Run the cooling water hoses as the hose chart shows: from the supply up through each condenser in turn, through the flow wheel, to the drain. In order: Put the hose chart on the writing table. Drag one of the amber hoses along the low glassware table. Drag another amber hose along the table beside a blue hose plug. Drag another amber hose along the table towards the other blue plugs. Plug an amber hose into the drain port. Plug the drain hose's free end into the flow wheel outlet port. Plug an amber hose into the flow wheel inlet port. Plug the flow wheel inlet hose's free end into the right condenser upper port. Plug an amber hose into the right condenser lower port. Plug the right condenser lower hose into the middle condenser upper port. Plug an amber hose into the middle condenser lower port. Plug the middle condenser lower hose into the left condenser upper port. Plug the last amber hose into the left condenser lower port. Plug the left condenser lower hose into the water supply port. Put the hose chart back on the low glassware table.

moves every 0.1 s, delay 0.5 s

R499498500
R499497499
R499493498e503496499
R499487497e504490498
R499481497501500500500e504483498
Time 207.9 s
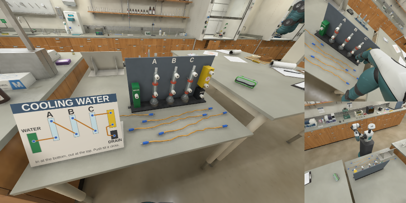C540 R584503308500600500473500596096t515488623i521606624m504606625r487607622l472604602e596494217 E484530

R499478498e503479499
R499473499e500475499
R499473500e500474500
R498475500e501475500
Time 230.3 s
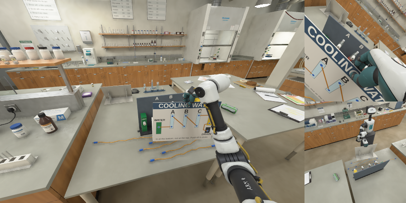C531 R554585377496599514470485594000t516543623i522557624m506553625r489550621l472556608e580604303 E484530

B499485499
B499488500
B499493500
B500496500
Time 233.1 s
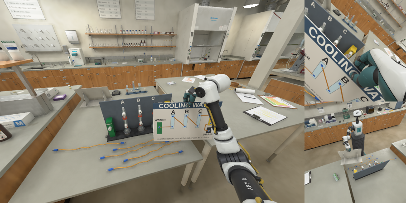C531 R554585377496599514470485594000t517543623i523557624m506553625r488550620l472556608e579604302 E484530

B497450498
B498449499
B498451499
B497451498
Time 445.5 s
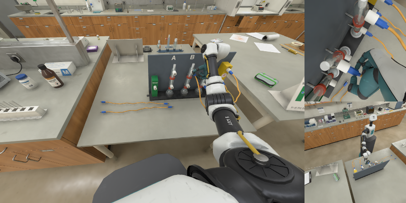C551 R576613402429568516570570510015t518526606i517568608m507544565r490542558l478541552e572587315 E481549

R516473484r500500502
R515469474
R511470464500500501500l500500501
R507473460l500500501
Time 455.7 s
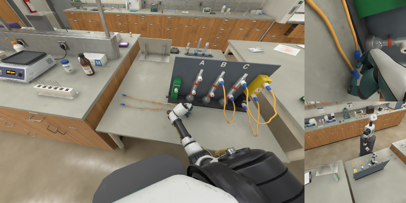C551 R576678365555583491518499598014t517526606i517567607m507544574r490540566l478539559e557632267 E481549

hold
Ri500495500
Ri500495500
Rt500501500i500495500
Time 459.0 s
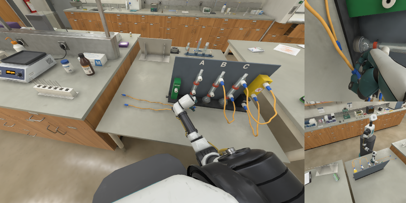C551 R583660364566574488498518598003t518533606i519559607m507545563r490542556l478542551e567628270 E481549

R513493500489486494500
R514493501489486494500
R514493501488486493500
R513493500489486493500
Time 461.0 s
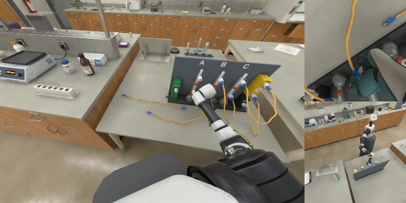C551 R615647369589538526457588519003t519533606i519559607m507545563r490542556l478542551e588613278 E481549

Ri501491496r500501500
Rt500510494i501490495
Rt499508495i500491496
hold
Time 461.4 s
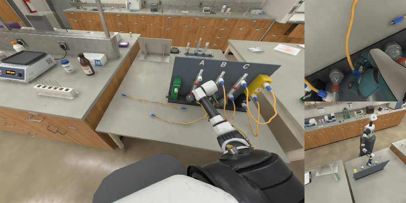C551 R618646374588538530458590509003t519533606i519559607m507545563r490542556l478542551e586612283 E481549

hold
Rt500509495i502491495
Rt500508495
hold
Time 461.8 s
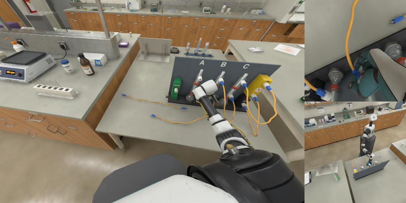C551 R618646374588538531458590509003t519533606i519559607m507545563r490543556l478542551e586612283 E481549

hold
Rt499508496i501492496
hold
Rt499509495i502491496
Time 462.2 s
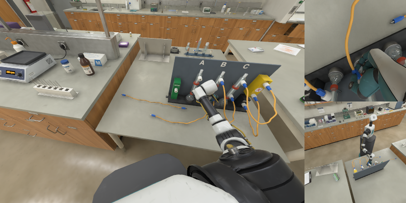C551 R618646374588538531458590509003t519533606i518559607m507545563r490543556l478542551e586612283 E481549

Rt499508495
hold
hold
hold
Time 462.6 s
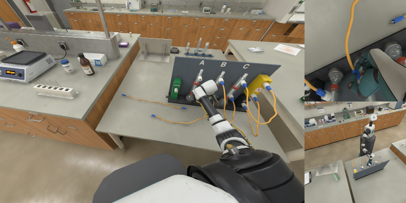C551 R618646374588538531458590509003t519533606i518559607m507545563r490543556l478542551e586612283 E481549

hold
hold
hold
R500498500498497500500
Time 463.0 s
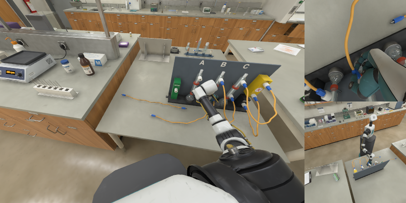C551 R618646374588538531458590509003t518534606i520559608m507545563r490543556l478542551e586612283 E481549

R500499500496495500500
R500499500496494501500
R500499500496495501500
R500498502
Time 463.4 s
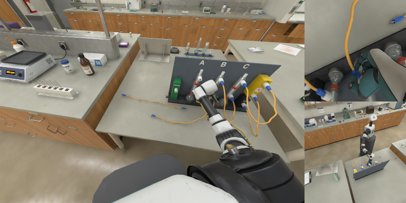C551 R618646374588538531458590509003t518534606i520559608m507545563r490543556l478542551e586612283 E481549

R500498503499499500500
R500498504
R500498504
R500498504t500510495i501489494
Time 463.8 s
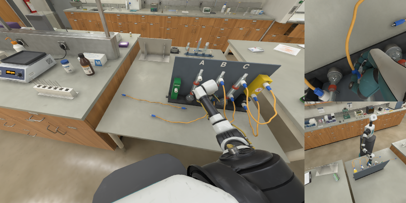C551 R618646374585540535457590502003t518534606i520559608m507545563r490543556l478542551e587612283 E481549

R500497504t500512494i501487493
R500496506t500514492i501486491
R501495508t501516491i502484490
R501494510t501517490i503482489
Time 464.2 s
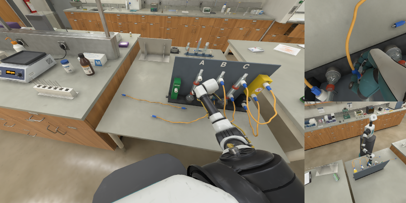C551 R619646376584540535457590499003t518534606i520559608m507545563r490543556l478542551e585611285 E481549

R501495510t500518490i501482489
R500495510t501518490i503481488
Rt500517491
R499494509
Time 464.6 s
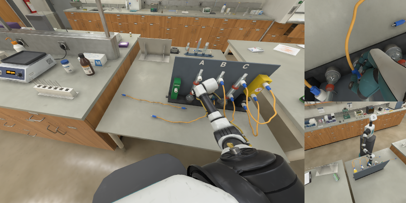C551 R619646378584541535457590499003t519534605i521559607m507545563r490543556l478542551e584611288 E481549

hold
hold
hold
hold
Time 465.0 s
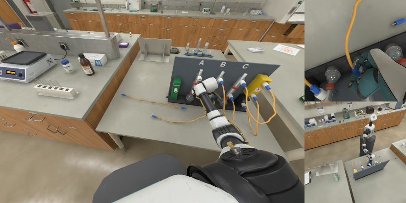C551 R619646379584541534457590498002t521536604i519559608m507545563r490543556l478542551e582611289 E481549

R500494505
R501493506
R502492509
R502492512
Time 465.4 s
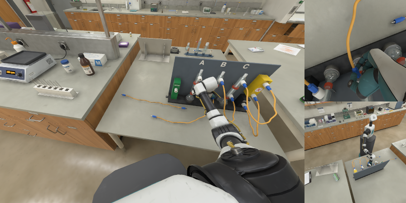C551 R619646379584541535457590499001t522536604i518559608m507545563r490543556l478542551e582611289 E481549

R502492512
R502492511
hold
R500492507
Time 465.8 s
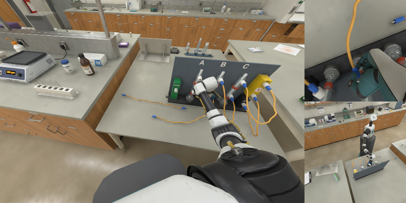C551 R620646380584541535457590498001t522536604i518560608m507545563r490543556l478542551e582611290 E481549

R499495503
R498497499
R497499497
R497499497
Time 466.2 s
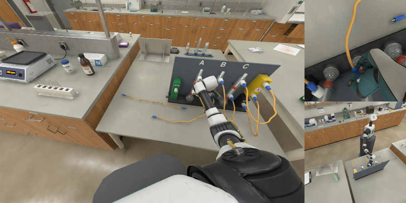C551 R620646382584541535457590498001t522537604i518560608m507545563r490543556l478542551e580610292 E481549

R497499497
hold
hold
Rt500513494i503485491
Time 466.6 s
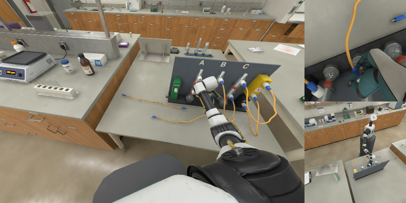C551 R620646381584540535457590499001t521536604i518560608m507545563r490543556l478542551e582611289 E481549

Rt500505498i501494497
Rt500499500i500501500
Rt500496501i499503500
Rt500495501i499505499
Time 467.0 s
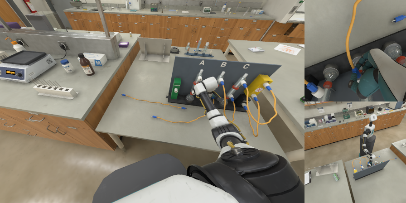C551 R620646380584540535457590499001t521536605i518559608m507545563r490543556l478542551e582611289 E481549

Rt498491501i499508498m500499505r500498503l501498502
Rt497492501i499506499m500498507r500499503l501497503
Rt497496500m500499508r500498507l501498505
R499498498t498500500m499500506r500500504
R494495495m499500504r500499503l500500503
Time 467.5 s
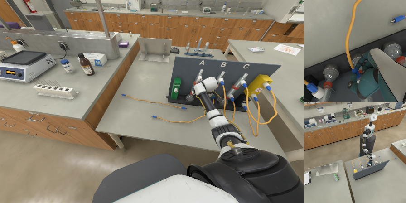C551 R619646380584540535457590499007t521532606i518562609m507545563r490543556l478542551e582611289 E481549

R487492490m500500503r500500502
R479489484r500500502l500500502
R473489480i500499500r500500502
R465490479r500500502l501500502
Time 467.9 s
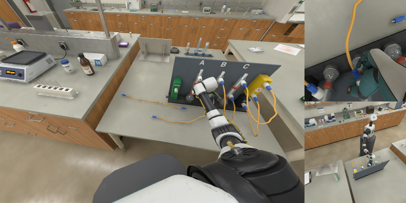C551 R619646380584540535457590499015t518525606i517568608m507543571r490541562l479539556e582611288 E481549

R458493479
R459496482r500499501
R464498485r500499501
R473498490
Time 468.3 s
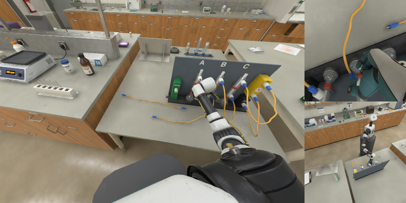C551 R612643374584540536457590499015t517526606i517568608m507543574r490541564l478539558e584613284 E481549

R480498493
R489498496
hold
hold
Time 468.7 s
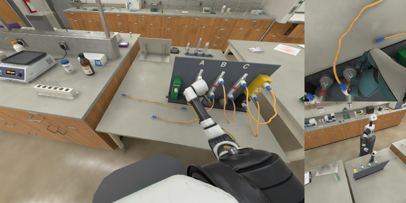C551 R594642366584540536457590499014t517526606i517567608m507543574r490540566l479539559e577620279 E481549

hold
B501504497
B505514486
B511528472
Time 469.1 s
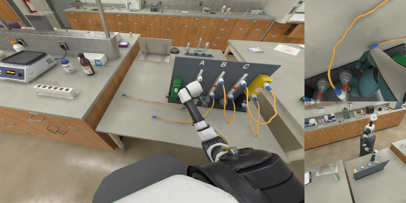C551 R591641365584540535457590499014t517526606i517567608m507543574r490540566l479539559e572623279 E481549

B517541459
B520548452
B522552448
B520548451
B517542458
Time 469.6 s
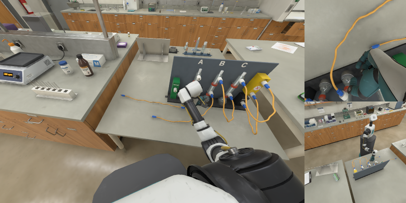C551 R589642365584541535456590499014t517526606i517567608m507543574r490540566l479539559e568623279 E481549

B512530470
B506514485
hold
hold
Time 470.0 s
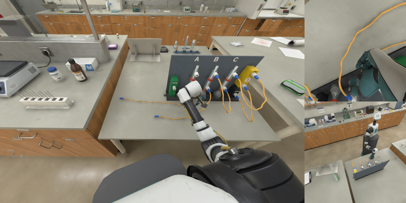C551 R591641365585540535457590499014t517526606i517567608m507543574r490540566l479539559e575623281 E481549

hold
hold
hold
hold
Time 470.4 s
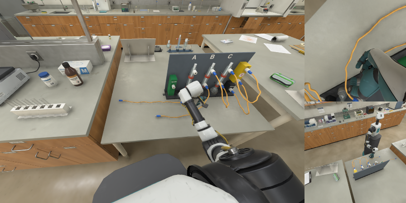C551 R592641365585540535457590499014t517526606i517567608m507543574r490540566l479539559e575622279 E481549

hold
hold
hold
hold
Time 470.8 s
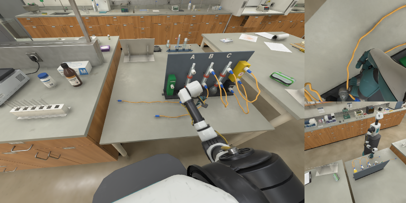C551 R590641365584540535457590499014t517526606i517567608m507543574r490540566l479539559e572623279 E481549

R496493499501501502500
R492490498502503504500
R487494498503506506500
R482502497504509509500
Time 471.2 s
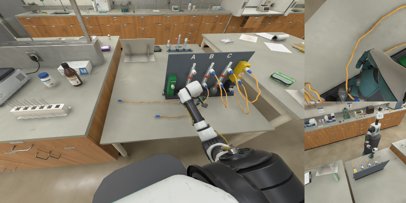C551 R591642365584540535457590499014t517526606i517567608m507543574r490540566l479539559e572623279 E481549

R478507496505511512500
R476510495506511513500
R475513495506512513500
R474514495505513513500
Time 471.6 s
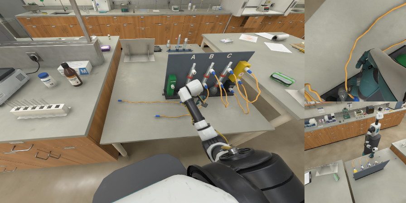C551 R588640364584544533453588504014t517526606i517567608m507543574r490540566l479539559e572622280 E481549

R474514495504513513500
R474514495504512513500
R474513495504512514500
R475512495504513514500
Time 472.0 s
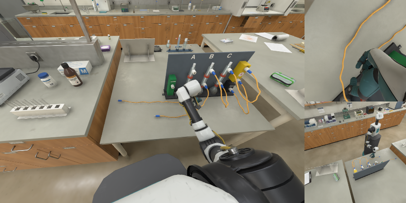C551 R578645363579556523439577519014t517526606i517567608m507543574r490540566l479539559e569624279 E481549

R476511496503513513500
R476510496503513513500
R476510496503513513500
R477509496503514513500
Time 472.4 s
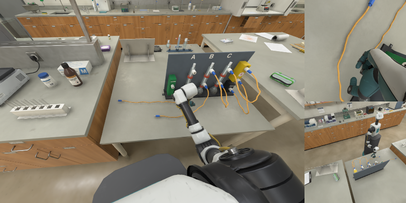C551 R567652360570570513431563535014t517526606i517567608m507543574r490540566l479539559e565627276 E481549

R477507497503514513500
R477506497502514513500
R479505497502513513500
R480505497502513513500
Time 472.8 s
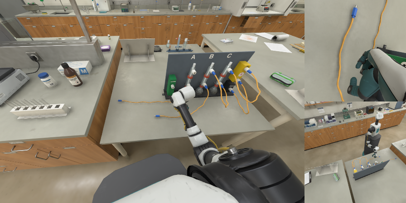C551 R557658359557582504429547551014t517526606i517567608m507543574r490540566l479539559e562629274 E481549

R481504498502514513500
R482503498502514513500
R482502498502514513500
R482502498502513513500
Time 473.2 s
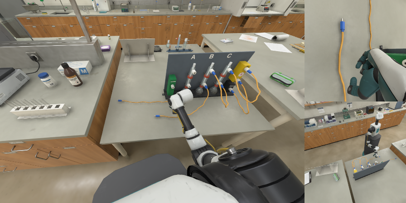C551 R547661357541591496433533567014t517526606i517567608m507543574r490540566l479539559e560630271 E481549

R483501499502513512500
R484501499501513513500
R485500499500514513500
R485499499500514514500
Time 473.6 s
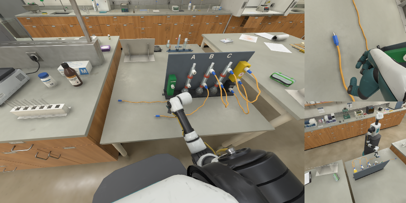C551 R539664356521597492443519580014t517526606i517567608m507543574r490540566l479539559e560631267 E481549

R485499499500513514500
R485499499500513514500
R486498499500513513500
R487498499500512514500
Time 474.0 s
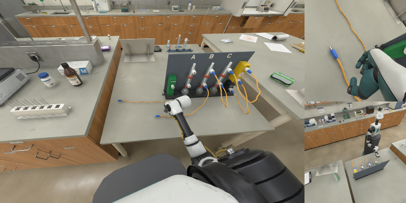C551 R531664356501600491458508590014t517526606i517567608m507543574r490540566l479539559e559632264 E481549

R487499499499512514500
R487500499499512514500
R488502499499511513500
R489504499499509511500
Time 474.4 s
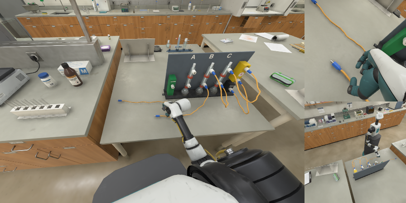C551 R525664356480598493475502597014t517526606i517567608m507543574r490540566l479539559e559633260 E481549

R491507499499507508500
R493509499499505505500
R495506499
hold
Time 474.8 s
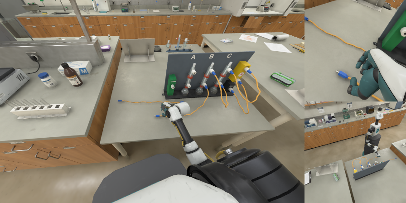C551 R519665356460591497491500600014t517526606i517567608m507543574r490540566l479539559e558634256 E481549

hold
hold
R498507500
R495515500
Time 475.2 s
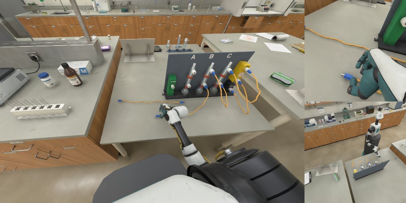C551 R516668356452588499499501600014t517526606i517567608m507543574r490540566l479539559e556634254 E481549

R493521500
R493523500
R494519500
R496512500501499501500
R498505500
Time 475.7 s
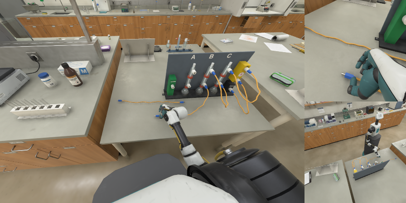C551 R515671356452588499499501600014t517526606i517567608m507543574r490540566l479539559e554635254 E481549

R499501499500500500500
R499501499
Rm499500500
hold
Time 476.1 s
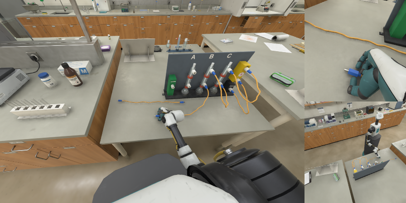C551 R513679357451587499498500600014t517526606i517567608m507543574r490540566l479539559e551635254 E481549

Rt500505500i500495500
hold
hold
Ri501495500
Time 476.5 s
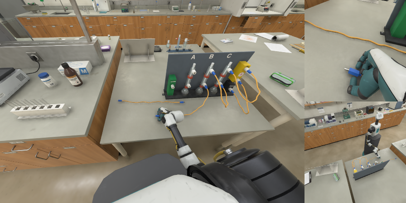C551 R512679357451587499498500600014t517526606i517567607m506543574r490540566l479539559e551635254 E481549

hold
Rt500498500i501495500
Ri499500500
Rt500507497i501493496m501500499r500501499l500500499
Rt501516493i502486492m501500497r500500497l500500498
Rt502521489i504481488l501500497
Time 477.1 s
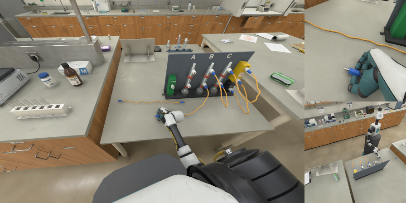C551 R512679357451587499498500600007t518531606i518562608m506543574r490540566l479539559e551635254 E481549

R500497499t502520490i504482489m500500497r500500497
R500492499i504482490m500500497r500500497l501501497
R499485500t502518490i503484491m500500497
R499478500t502515493i503487494m500500497r500500497l500500498
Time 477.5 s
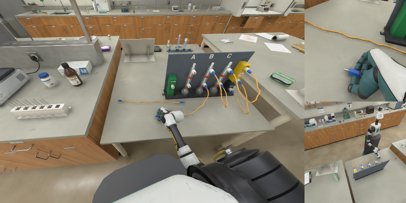C551 R512680357451587499498500600004t518532605i518559607m506543572r490540565l479539558e551635254 E481549

R499476500t501510495i502491496m500500497r500500497l500500498
R499479499t501509495m500500497l500500498
R499485499m500500497r500501497l500501498
R499492500i501491496l500501498
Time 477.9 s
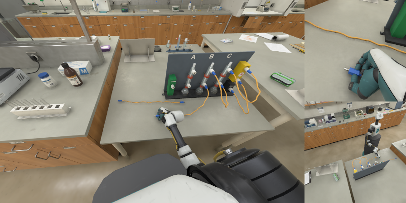C551 R512677357451587499498500600002t518533606i519558607m507543569r490540561l479540555e551635254 E481549

hold
Rm500501499r500501499l500501499
hold
hold
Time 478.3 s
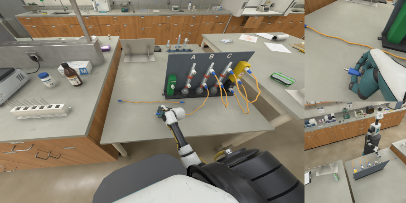C551 R512670357451587499498500600003t517533607i519558607m507543565r490540559l479540553e552635254 E481549

Rm500501499r499502499l500501500
hold
hold
R501493500499501500500
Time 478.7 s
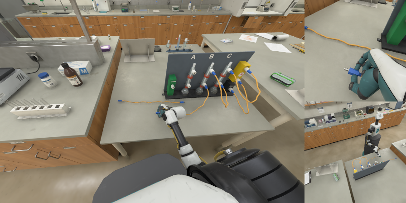C551 R512669357451587499498500600003t517533607i518558607m507544564r490541557l478541551e552635254 E481549

R503485503498502501500
R507480508496504502500
R512479512493507503500
R518480516490510504500
R522481519489513504500
R524483520488514505500
